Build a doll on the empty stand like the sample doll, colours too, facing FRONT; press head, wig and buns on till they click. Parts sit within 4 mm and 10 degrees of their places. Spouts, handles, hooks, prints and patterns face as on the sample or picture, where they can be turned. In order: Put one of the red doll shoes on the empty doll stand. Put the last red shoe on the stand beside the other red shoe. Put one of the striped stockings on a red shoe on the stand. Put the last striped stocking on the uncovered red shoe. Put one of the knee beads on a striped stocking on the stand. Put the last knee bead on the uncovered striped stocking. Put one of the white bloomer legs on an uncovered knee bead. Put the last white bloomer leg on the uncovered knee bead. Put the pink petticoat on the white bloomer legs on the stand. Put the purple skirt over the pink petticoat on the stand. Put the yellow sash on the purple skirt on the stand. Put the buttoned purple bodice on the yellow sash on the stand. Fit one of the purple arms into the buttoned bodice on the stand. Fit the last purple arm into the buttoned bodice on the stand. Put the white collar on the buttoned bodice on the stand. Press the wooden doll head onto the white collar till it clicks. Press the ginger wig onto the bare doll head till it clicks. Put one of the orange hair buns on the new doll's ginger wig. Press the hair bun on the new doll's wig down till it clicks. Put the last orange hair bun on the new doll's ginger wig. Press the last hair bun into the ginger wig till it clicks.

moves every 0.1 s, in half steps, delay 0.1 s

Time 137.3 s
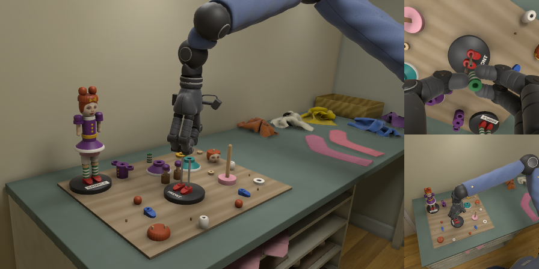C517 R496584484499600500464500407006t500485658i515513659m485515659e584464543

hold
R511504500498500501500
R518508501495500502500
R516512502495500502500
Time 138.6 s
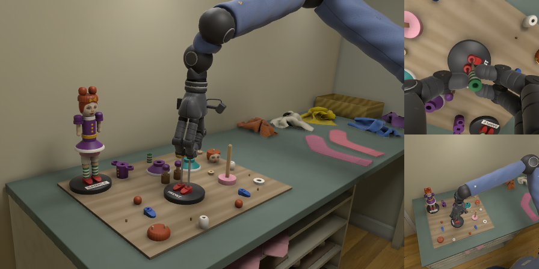C517 R499587484499600496464496407006t500485658i515513659m485515659e586466549

R501512497
R501526497
R501540497
R499552498e483530505
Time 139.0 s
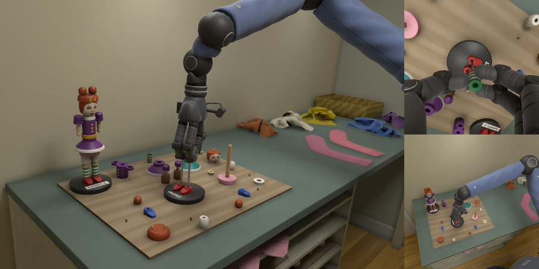C517 R499591484499600496464496407006t500485658i515513659m485515659e585468549

R499558498501500502500e480532504
R501558497e481534506
R501554497e482536508
R502540499t500500501
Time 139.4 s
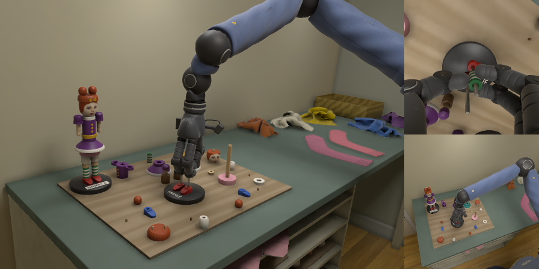C517 R499603484498600497464496407006t500485658i515513659m485515659e582474550

R502524499
R501510497t500501500i500499500m500499500
Rt500500499i500501500m500501500
Rt500498499i500503500m500503500
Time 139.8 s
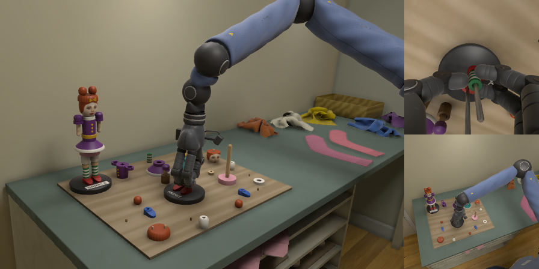C517 R499609484498600497464496407007t500485658i515513659m485515659e580478551

Rt500496499i500504500m500504500
Ri500504500m500504500
Rm500502500
Rt500498500i500502500
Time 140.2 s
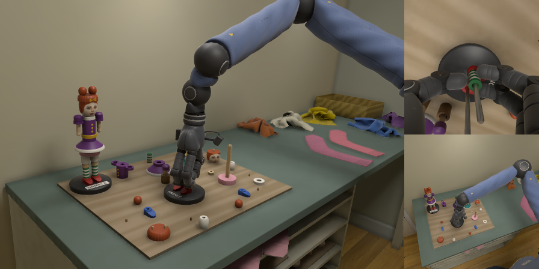C517 R499609484498600497464496407013t500482657i515517659m485518659e580478551

Rt500498501i500502500
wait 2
R501472497m500501501
R501442497t500498500i500501500
R502412499500502500500e525454491
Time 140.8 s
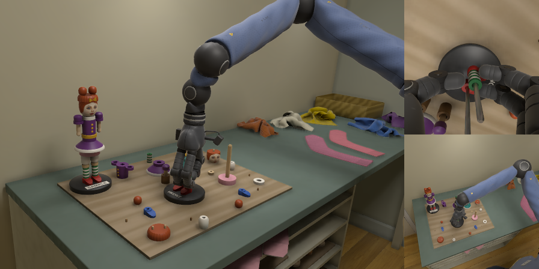C517 R499608484498600496464496407017t500479658i515519660m485519660e580478551

R499398503500504500500m500501500e530446489
R485404526502510499500e525456491
R469424553501516497500e518474496
R452454576501520497500e507494501
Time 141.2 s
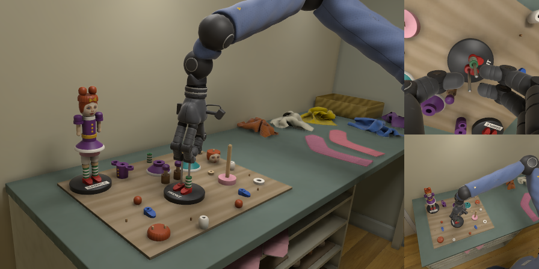C517 R498589486497600497461496408020t500478658i515520660m485520660e586467550

R447478589502522499500e497508503
R446494591502524499500e489518505
R448504591502524499500e484524503
R449516588502522499500e477532502
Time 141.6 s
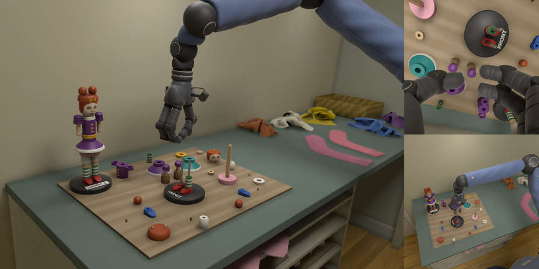C517 R487583504499600497447497415020t500478658i515520660m485520660e587467550

R449526588504522500500e471536499
R448536586504520500500e467544499
R452546584503520501500e465550500
R453552582503518501500
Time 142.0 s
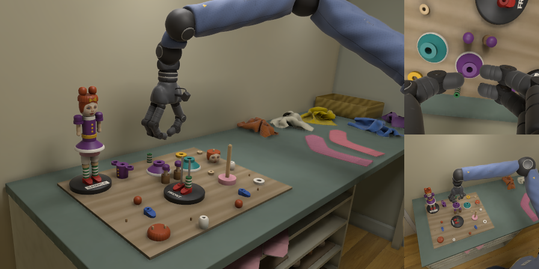C517 R476588523500600498434498425020t500478658i515520660m485520660e582474550

R456556578503518501500
R460554568503516501500
R466550556503514501500
R477542538503512501500
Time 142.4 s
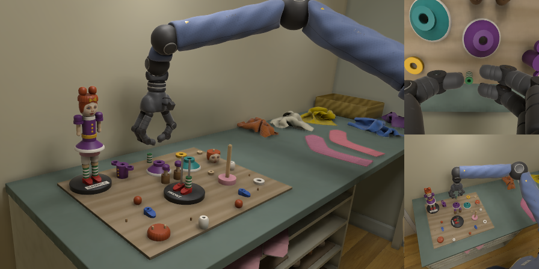C517 R467600540500600498425499434020t500478658i515520660m485520660e575485550

R487532521503512501500
R494516507
R500504500503502501500
hold
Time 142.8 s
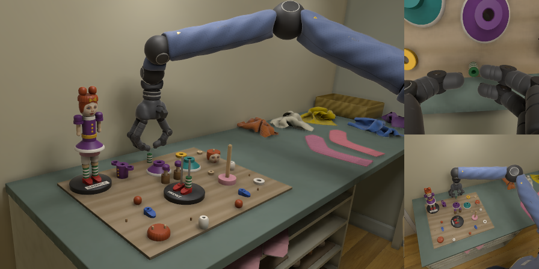C517 R463607546500600499420500440020t500478658i515520660m485520660e572491550

hold
R500512496
R502528495e488520499
R502536495
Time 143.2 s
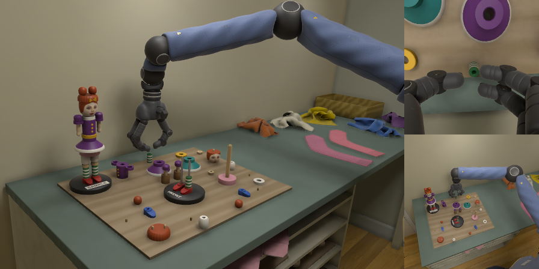C517 R463608546500600500420500440020t500478658i515520660m485520660e572492550

R501530497
R501524497
R501518497e491530504
R501510497e493524503
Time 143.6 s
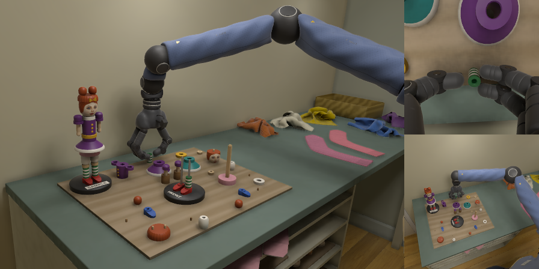C517 R463615545500600500420500440020t500478658i515520660m485520660e571495551

Re494516501
hold
Rt500505500i500496500m500496500
Rm500495500
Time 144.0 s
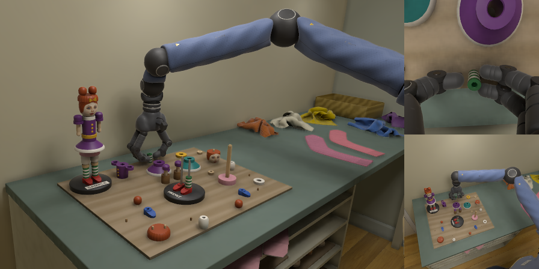C517 R463617545500600500420500440020t500478658i515520660m485520660e571497552

Ri500496500m500495500
Rt500503501i500495501m500495500
Rt500503501m500495500
Rt500503500i500495500m500495500
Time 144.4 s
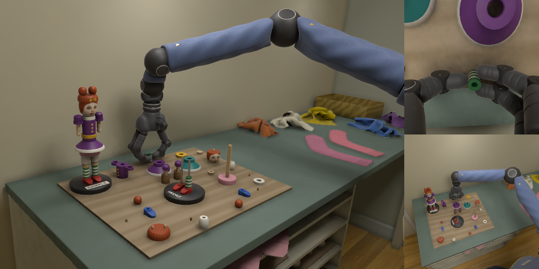C517 R463617545500600500420500440011t500483658i515516660m485515660e571497552

Rt500499500i500499500m500499500
Rt500501498i500498498m500499499
Rt500503498i500497498m500499498
hold
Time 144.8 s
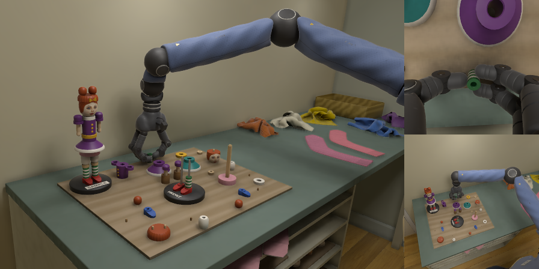C517 R463617545500600500420500440008t500483659i515514661m485513660e571497552

Rm500498499
Ri500497499
Rt500503499
hold
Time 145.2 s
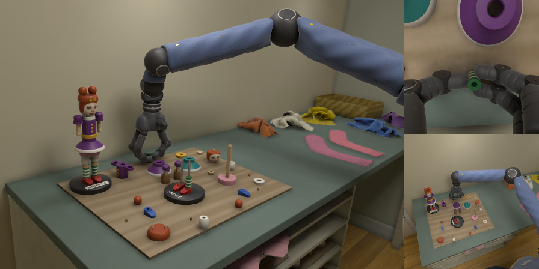C517 R463617545500600500420500440006t500484658i515513660m485512659e571497552

hold
R503480497
R503464492500502500500
R512448473
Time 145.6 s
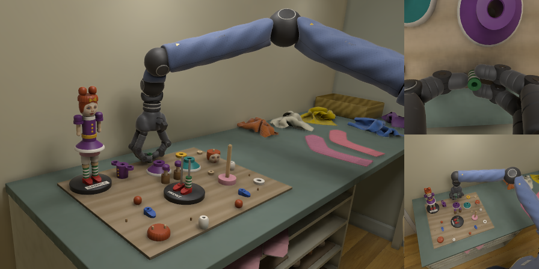C517 R463616545500600500420500440006t500485658i515513660m485512660e571497552

R525444452500504500500
R535440435500504500500
R539440424500504500500
R539444420499504498500e515462494
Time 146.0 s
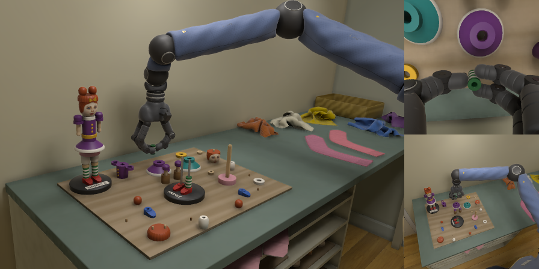C517 R468605537499600500419499442006t500485658i515513660m485512660e575489553

R541444419499506498500
R543446418499506498500
R543448418499506498500
R542452416499504498500e509468485
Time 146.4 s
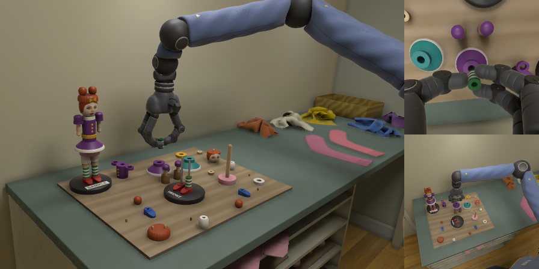C517 R476594521499600501417499445006t500485658i515513660m485512660e580481553

R541452414499504498500e513446470
R542454412499506498500e512448468
R543456414499506498500i500496498e510464478
R541466423497504499500e505480487
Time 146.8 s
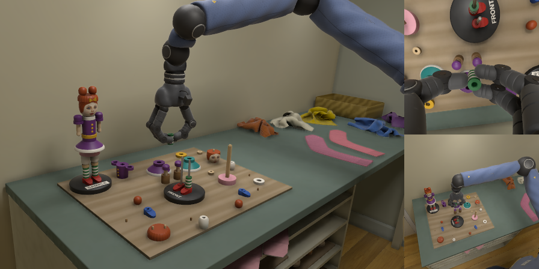C517 R485584504499600501415500448006t500485658i515513660m485512660e583470549

R535476435499504498500
R524488450499504498500
R515500465499504498500
R508504483
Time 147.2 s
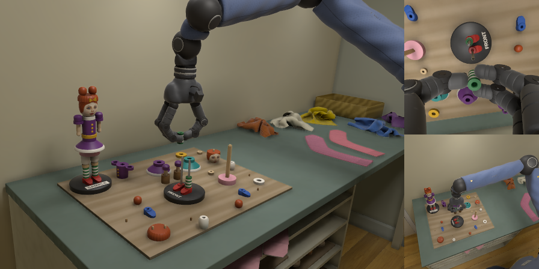C517 R492579491499600501413500451006t500485658i515513660m485512660e584466546

hold
hold
hold
R504516494498500501500
